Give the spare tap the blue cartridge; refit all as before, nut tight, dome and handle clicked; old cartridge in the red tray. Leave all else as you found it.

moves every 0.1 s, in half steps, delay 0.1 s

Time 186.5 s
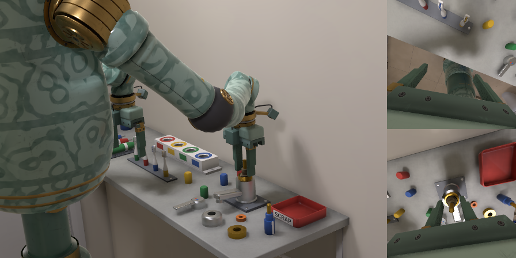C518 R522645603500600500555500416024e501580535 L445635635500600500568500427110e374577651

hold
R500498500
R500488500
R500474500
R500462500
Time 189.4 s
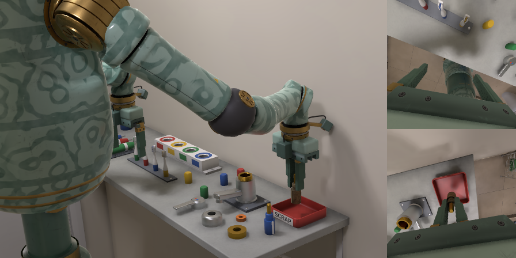C518 R551646578500600500555500416016e511578520 L445635635500600500568500427110e374577651

R499530501
R497532500
R499528499
R500522500
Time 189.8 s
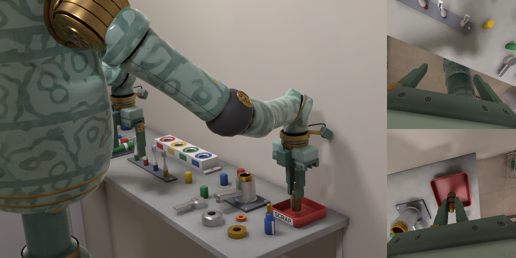C518 R551652578500600500555500416016e510578522 L445635635500600500568500427110e374577651

R500516500
R500508500
hold
hold
R499502499501500501520
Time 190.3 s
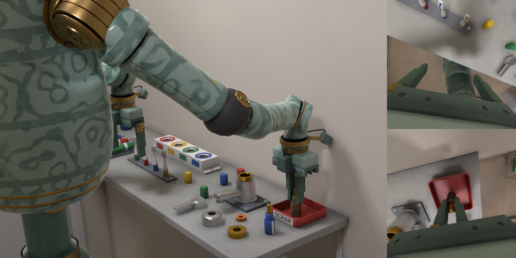C518 R551655578500600500555500416016e509578523 L444635635500600500568500427110e374577651

hold
hold
R500498500
R500494500
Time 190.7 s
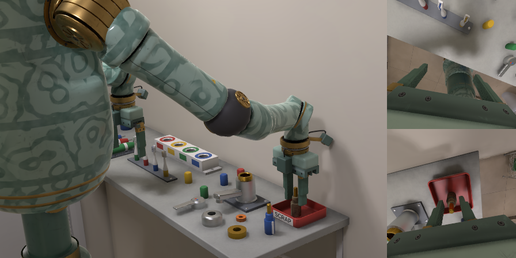C518 R550655578500600501555501416036e509579523 L445635635500600500568500427110e374577651

R500476500
R500452497
R500426497500498500500
R493412493500490500504
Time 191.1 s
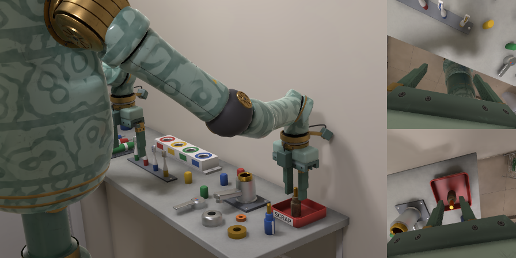C518 R551650578500600501555501416036e510578521 L445635635500600500568500427110e374577651

R474424475499462499500
R454450453499430499506
R440476441499408501500
R435496438499402501503
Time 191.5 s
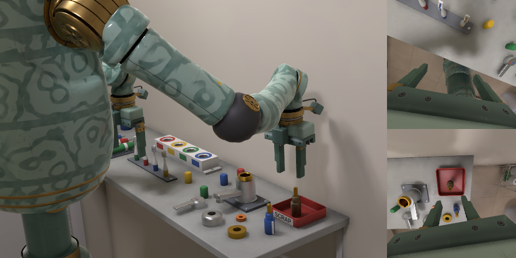C518 R545635573501600501575500434046e513578509 L445635635500600500568500427110e374577651

R439516442499408501500
R448532452499422501500
R467542470499452501500
R486540488499480501500
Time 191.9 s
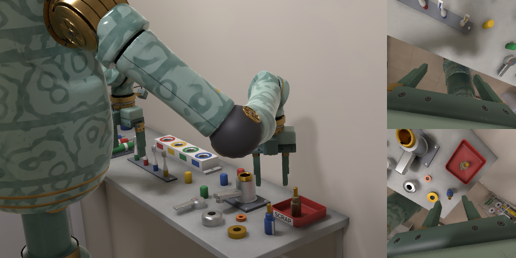C518 R533637561500600500600500494049e511579493 L444635635500600500568500427110e374577651

R496524498
hold
hold
hold
